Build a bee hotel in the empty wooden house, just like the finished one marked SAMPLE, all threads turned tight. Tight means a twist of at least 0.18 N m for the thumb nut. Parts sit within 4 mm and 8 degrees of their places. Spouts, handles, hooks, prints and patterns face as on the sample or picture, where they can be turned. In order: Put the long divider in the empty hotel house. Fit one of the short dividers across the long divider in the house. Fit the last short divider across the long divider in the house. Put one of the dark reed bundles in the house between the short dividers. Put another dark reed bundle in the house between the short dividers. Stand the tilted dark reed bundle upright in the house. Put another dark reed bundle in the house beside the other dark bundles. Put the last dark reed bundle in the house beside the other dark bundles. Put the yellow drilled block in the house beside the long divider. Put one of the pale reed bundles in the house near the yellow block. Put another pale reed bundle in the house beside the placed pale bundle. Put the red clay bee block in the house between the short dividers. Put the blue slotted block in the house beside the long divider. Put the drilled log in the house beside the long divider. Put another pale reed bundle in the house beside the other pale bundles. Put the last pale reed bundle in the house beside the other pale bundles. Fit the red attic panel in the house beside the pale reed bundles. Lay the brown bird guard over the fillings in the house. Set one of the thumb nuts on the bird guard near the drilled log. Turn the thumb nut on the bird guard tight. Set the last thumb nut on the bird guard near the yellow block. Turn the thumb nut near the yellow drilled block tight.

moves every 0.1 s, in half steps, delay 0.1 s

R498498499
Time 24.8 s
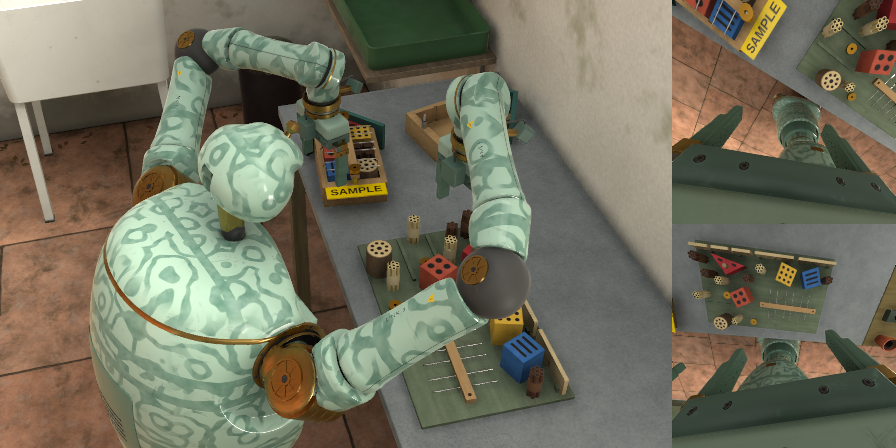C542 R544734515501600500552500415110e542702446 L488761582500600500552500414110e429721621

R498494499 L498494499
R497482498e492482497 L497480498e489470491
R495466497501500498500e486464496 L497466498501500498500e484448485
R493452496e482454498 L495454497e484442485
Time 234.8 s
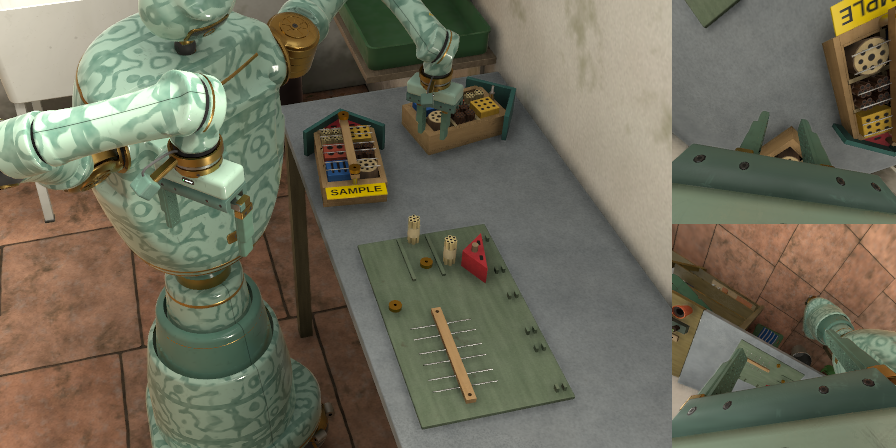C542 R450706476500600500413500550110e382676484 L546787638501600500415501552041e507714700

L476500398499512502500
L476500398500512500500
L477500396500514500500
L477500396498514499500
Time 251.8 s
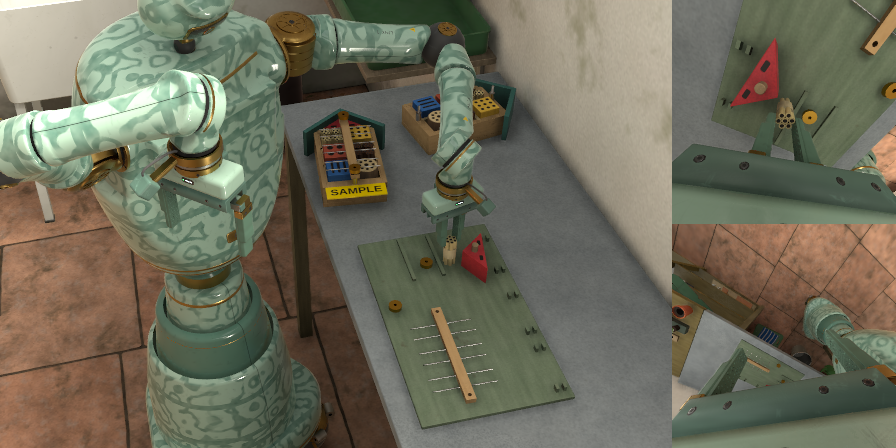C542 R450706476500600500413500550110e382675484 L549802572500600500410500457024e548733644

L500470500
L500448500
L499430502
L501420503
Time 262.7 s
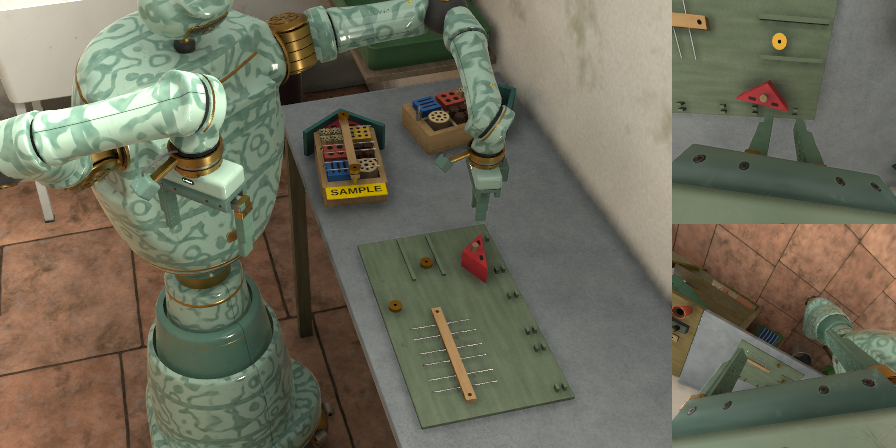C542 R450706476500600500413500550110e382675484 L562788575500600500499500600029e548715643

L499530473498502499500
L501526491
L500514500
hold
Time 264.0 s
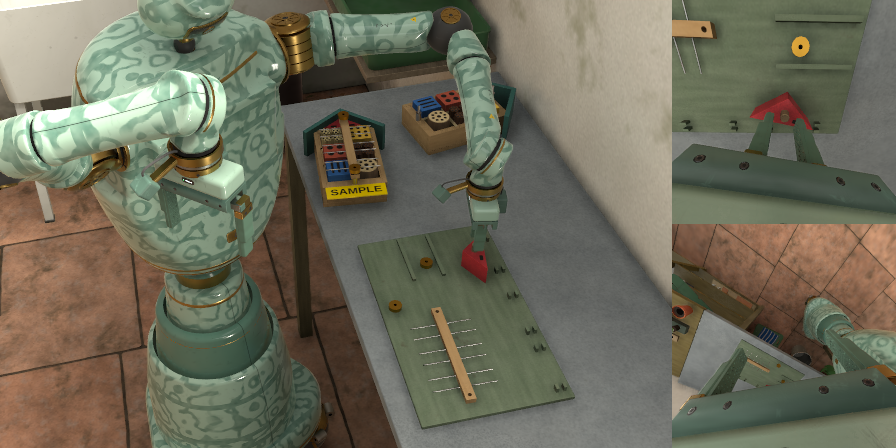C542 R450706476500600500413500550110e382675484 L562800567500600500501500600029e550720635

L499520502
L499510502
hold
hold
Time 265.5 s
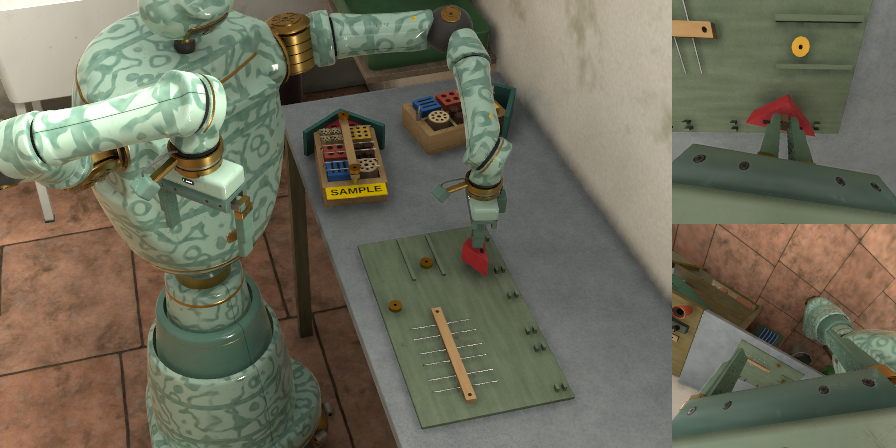C542 R450706475500600500413500550110e382675484 L562797567501600499501501600011e550718636

L504408519502498501500
L506430528502490501500
L508456534500482500500
L508474534500472500500
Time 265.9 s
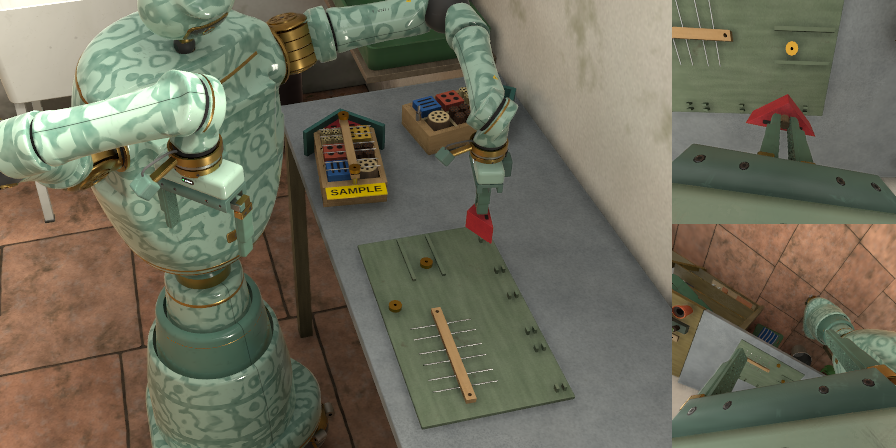C542 R449706476500600500413500550110e382675484 L563778571501600499498501600011e548711642

L508484534502466501500e492488526
L507488536502464501500e492490526
L508490539500462500500e491498535
L508494542500462500500e491504535
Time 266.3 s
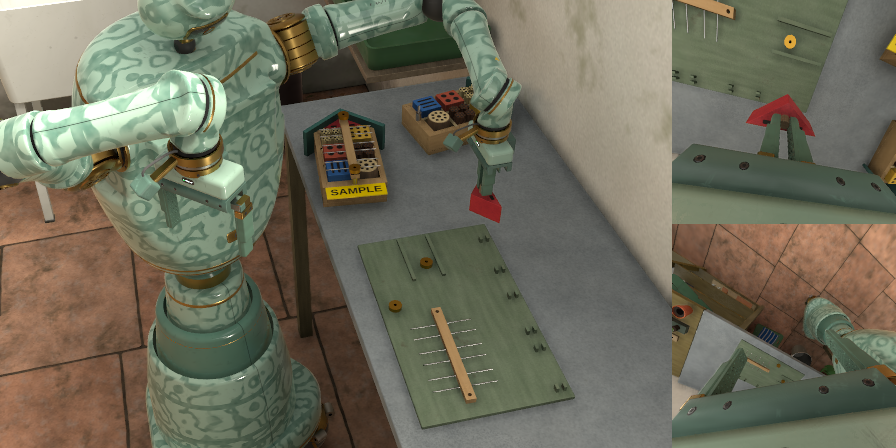C542 R450706476500600500413500550110e382676484 L565774579500600499474501597011e546709649

L511496545500462500500e489504538
L510498547500462500500e488508540
L510498550500464500500e486506539
L510498550500464500500e485510541
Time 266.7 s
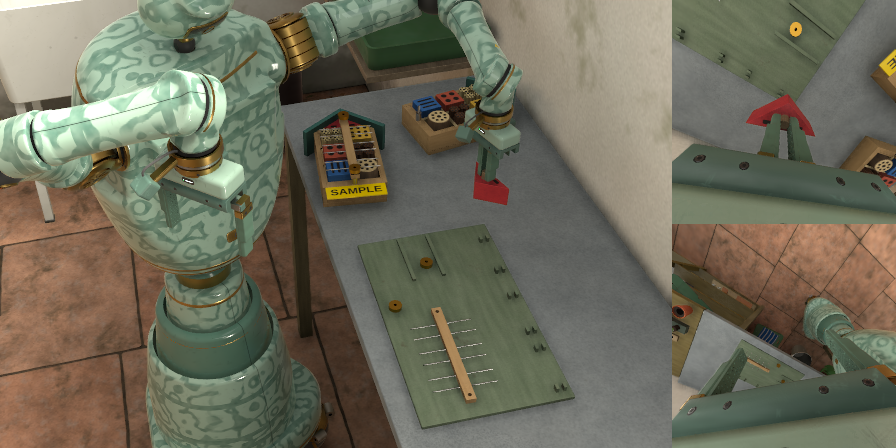C542 R450706476500600500413500550110e382675484 L567773589500600499447501585011e544710658

L510500550502462501500e486520539
L510500550502462501500e486522536
L511500548500462500500e483518537
L511498548500462500500e483518537
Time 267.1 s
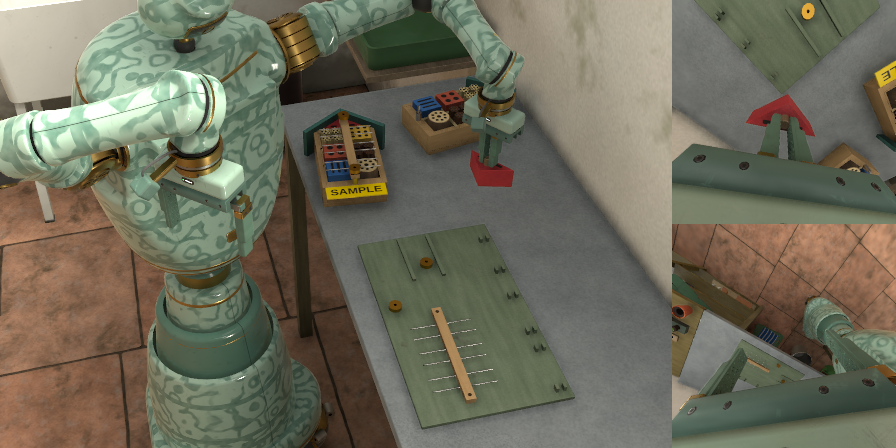C542 R450706476500600500413500550110e382675484 L570773600500600499425501566011e541714667

L510500550500464500500
L510500550500464500500
L511498548502462501500
L513498549502462501500
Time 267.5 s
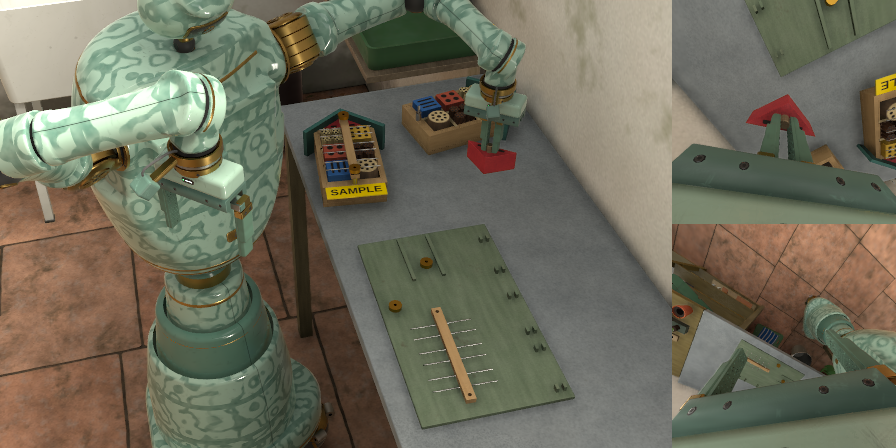C542 R450706476500600500413500550110e382675483 L572773611500600499409501542011e536718675

L510500550501464498500
L510500550501464498500
L510500550500462500500
L511500548500462500500
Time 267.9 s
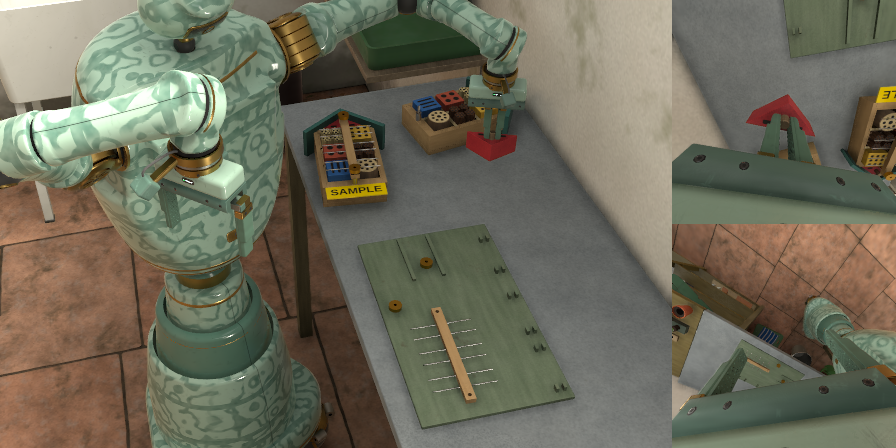C542 R450706476500600500413500550110e382675483 L575773621501600499401501515011e532722681

L511500548502462501500
L510498550502464501500
L510498550500464500500
L512500551500462500500e483518515
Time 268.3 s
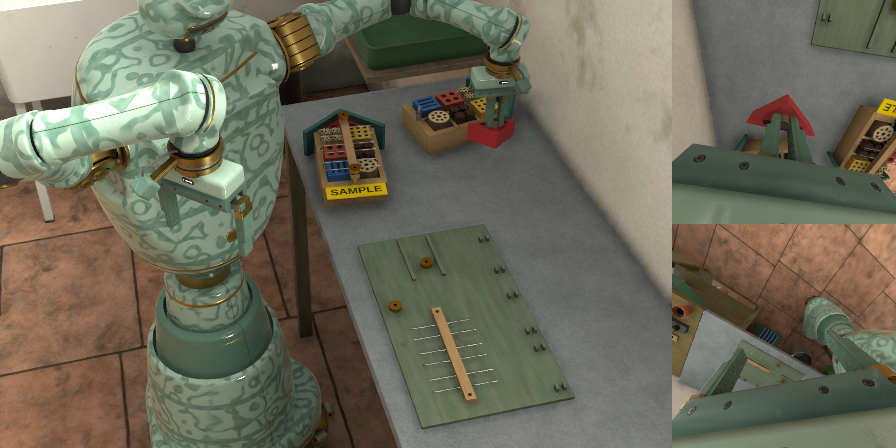C542 R450706476500600500413500550110e382675483 L577773632500600499401500486011e528726685

L511500548500462500500e484520513
L511498548501462498500
L510498550503464499500
L510500550502464501500
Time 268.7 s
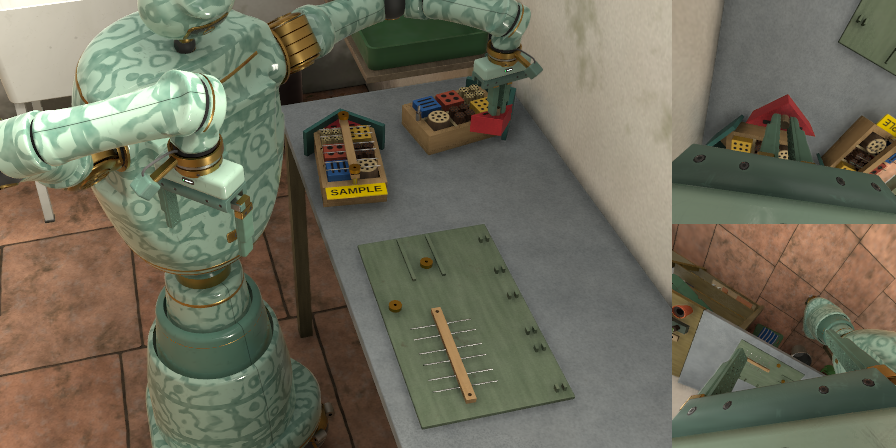C542 R450706476500600500413500550110e382675484 L580773643501600499409500458011e524729689

L511500548500462500500
L511500548500462500500
L510498550500462500500
L510498550501464498500e492514504
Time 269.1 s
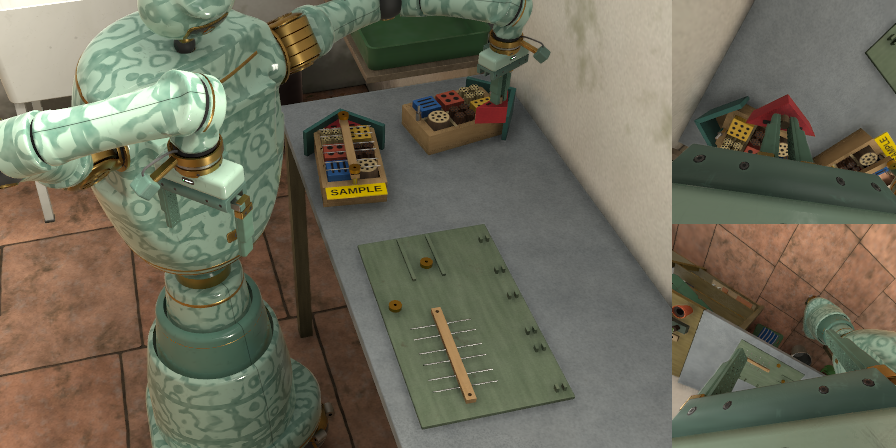C542 R450706476500600500413500550110e382675484 L583773654500600499425500434011e521731691

L512498551501464498500e492512504
L513500549500462500500
L511500548500462500500
L511500548500462500500
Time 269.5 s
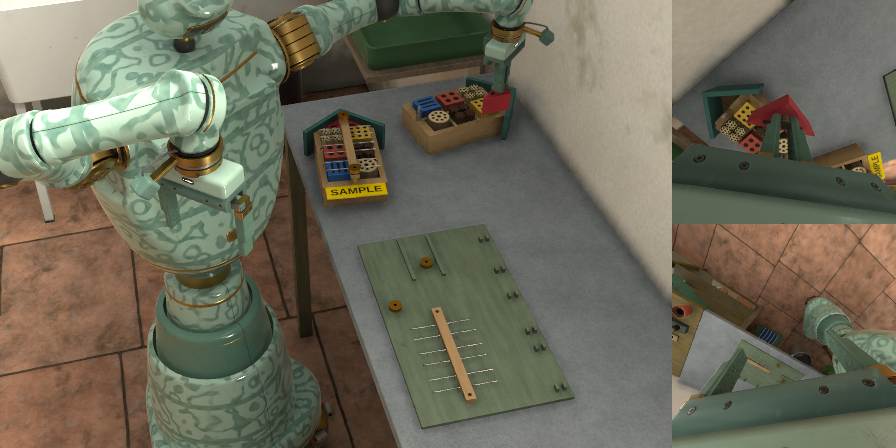C542 R450706476500600500413500550110e382675483 L586773665500600499447499415011e519732692

L510500550502462501500
L510498550503464499500
L510498550501464498500
L511500548500462500500e502506497
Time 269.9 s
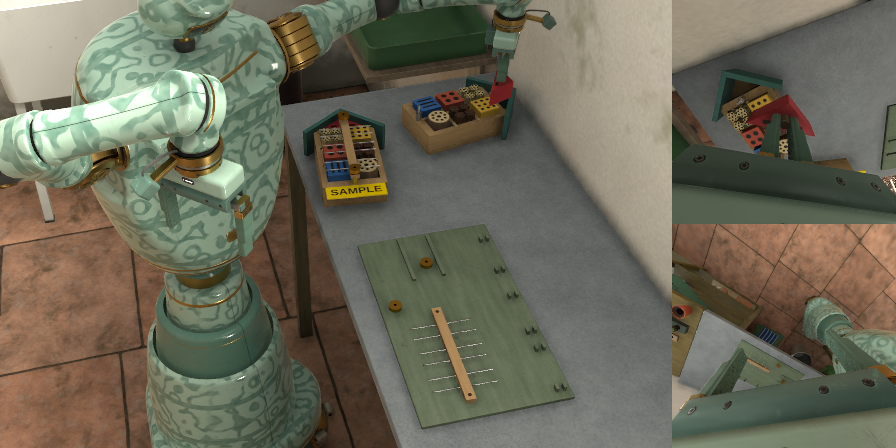C542 R450706476500600500413500550110e382675483 L588773676500600500474500403011e519732693

L511500548500462500500e502504497
L511500545501464498500
L508502542503464499500
L507504536502462501500
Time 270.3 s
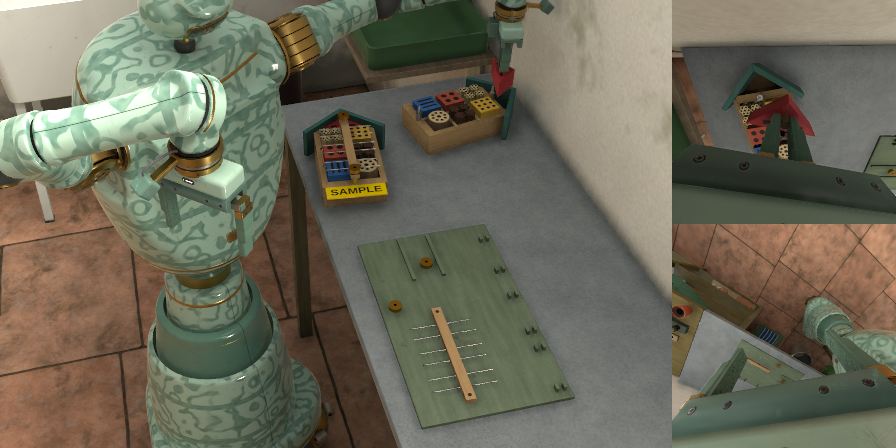C542 R450706476500600500413500550110e382675484 L591774687500600499503499400011e519732693

L508508534500462500500
L507510533501466498500
L507514533501470498500
L507528533501482498500
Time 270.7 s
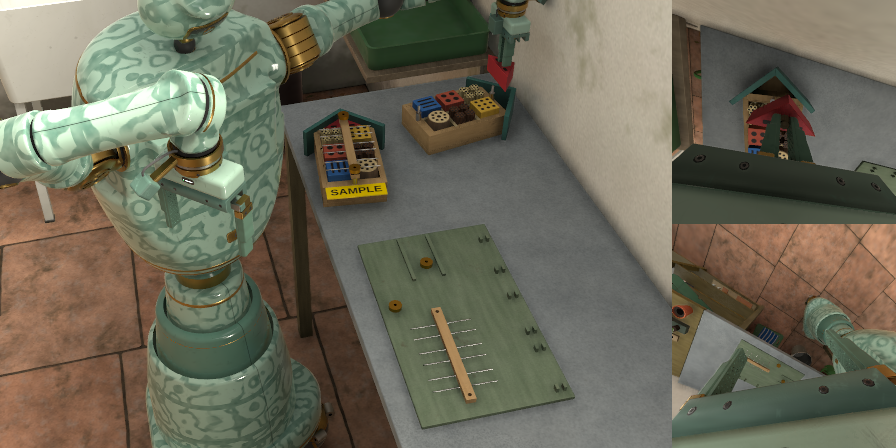C542 R450706476500600500413500550110e382675484 L593775695500600500530500405011e520730692

L506540530500494500500
L506538521
L502530508
L499516502
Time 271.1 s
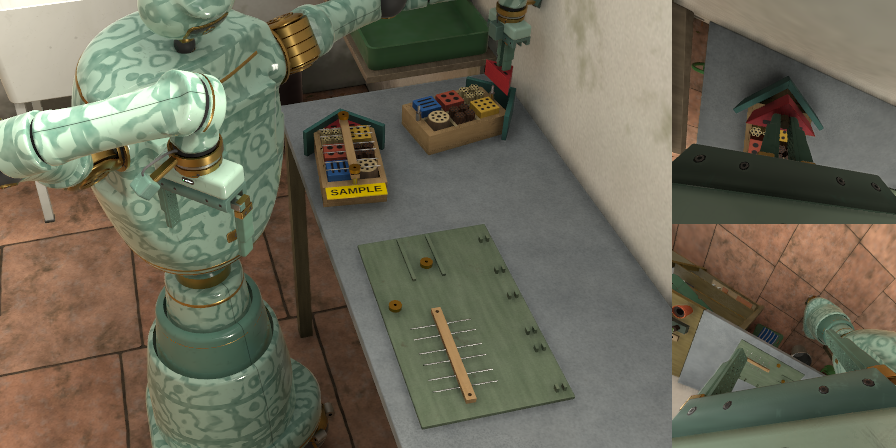C542 R450706476500600500413500550110e382675484 L594783701500600500538500408011e522729690

hold
hold
hold
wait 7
L498502499
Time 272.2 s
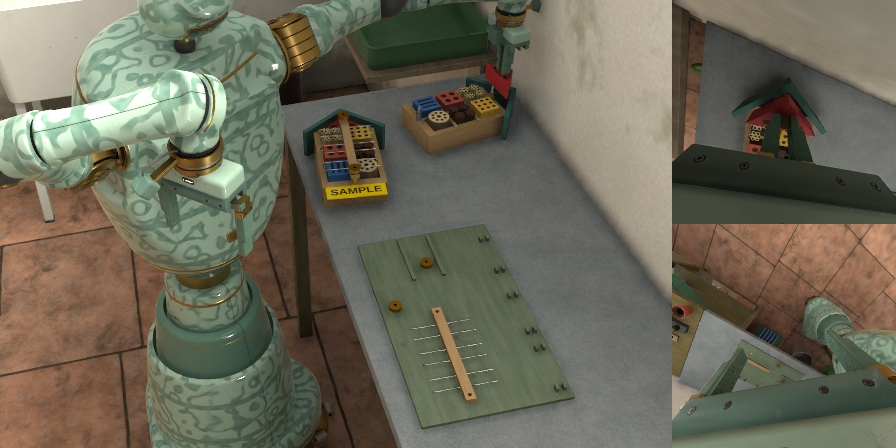C542 R450706476500600500413500550110e382675484 L594785701500600500538500408011e522730691

L499506497e498508499
L499510497
L498510499
L498510499
